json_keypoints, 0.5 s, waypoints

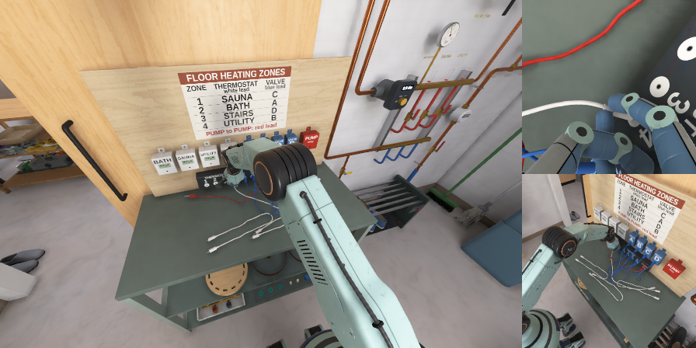R 691 135 62, 37 0 -93, 93 0 37, 15, tips 0 28 100, 14 0 148, -4 -3 144. Base. Camera 51 186 685, 72 -21 -66, -28 -96 0
{"arm": {"points": [647.1, 134.9, 173.4, 674.8, 134.6, 55.3, 707.5, 134.7, 68.2], "thumb": [0.0, 28.1, 100.0], "index": [13.8, 0.1, 147.7], "middle": [-3.7, -2.9, 143.7]}, "base": [0.0, 0.0, 0.000]}

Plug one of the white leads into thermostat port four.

{"arm": {"points": [661.5, 131.9, 171.2, 695.4, 131.7, 55.6, 716.6, 131.8, 64.0], "thumb": [0.0, 28.2, 102.2], "index": [2.7, 4.0, 145.1], "middle": [0.1, 6.8, 139.4]}, "base": [0.2, 0.0, 0.000]}
